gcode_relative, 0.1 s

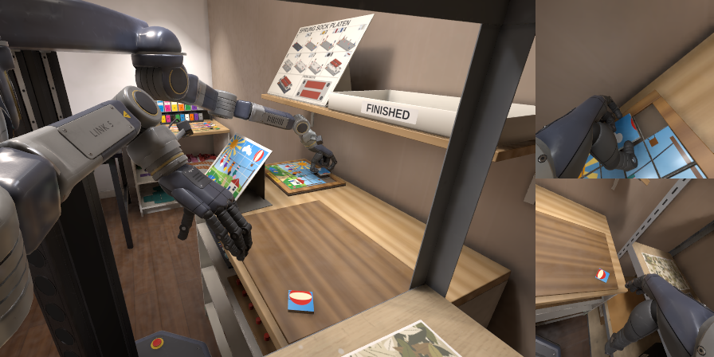R 343 -80 174, 0 0 -100, 100 0 0, 96, tips 15 -12 123, 21 106 124, 4 106 125, -13 107 122, -28 104 102. L 481 672 32, 0 0 -100, -79 -61 0, 28, tips 16 -18 107, 16 -77 108, 6 -45 65, -10 -41 58, -22 -41 52. Base. Camera 535 -444 458, -23 89 -39, 97 26 1

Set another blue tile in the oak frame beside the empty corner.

T2 G91 G1 X-0.3 Y0.6 Z-2.2 A0.0 B0.0 C0.0 S12.7
